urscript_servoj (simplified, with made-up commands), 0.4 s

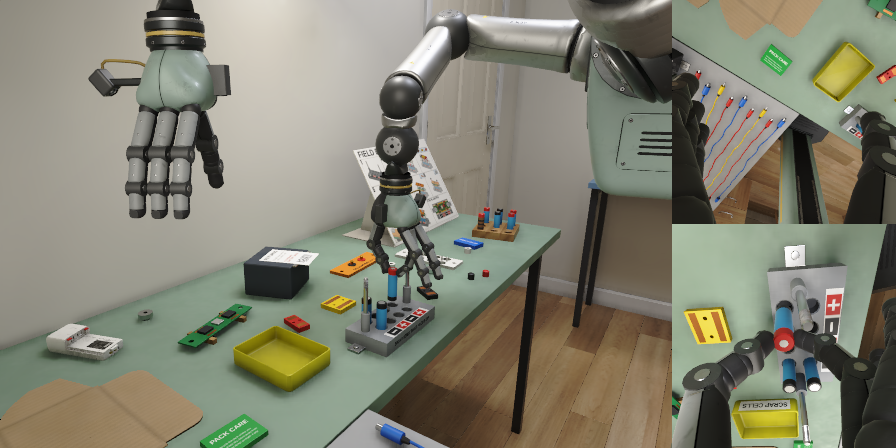R joints 102 9 -116 108 -63 3 17, 431 -9 104, 0 0 -100, -99 17 -1, 13, tips 0 -16 145, 23 82 143, 0 14 146, -23 82 143. L joints 142 49 -141 97 -79 30 -124, 521 400 325, 0 0 -100, 35 -94 0, 126, tips 0 76 145, 23 -74 147, 0 -74 147, -23 -74 147. Torso joints 748. Base. Camera 129 783 428, 46 -85 -27, -88 -47 -1
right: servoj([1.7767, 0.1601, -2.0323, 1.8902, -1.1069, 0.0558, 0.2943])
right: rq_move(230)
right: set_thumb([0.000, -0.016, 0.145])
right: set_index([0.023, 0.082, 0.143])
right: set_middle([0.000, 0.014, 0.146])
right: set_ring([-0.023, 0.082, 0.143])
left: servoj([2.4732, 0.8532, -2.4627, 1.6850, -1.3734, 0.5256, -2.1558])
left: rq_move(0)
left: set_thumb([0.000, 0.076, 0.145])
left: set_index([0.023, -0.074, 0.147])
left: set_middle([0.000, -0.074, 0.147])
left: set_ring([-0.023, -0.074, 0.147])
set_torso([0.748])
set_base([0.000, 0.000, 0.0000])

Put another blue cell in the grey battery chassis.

right: servoj([1.7537, 0.1588, -2.0437, 1.8717, -1.0946, 0.0487, 0.2774])
right: rq_move(254)
right: set_thumb([0.000, -0.004, 0.140])
right: set_index([0.023, 0.082, 0.144])
right: set_middle([0.000, -0.004, 0.139])
right: set_ring([-0.023, 0.082, 0.144])
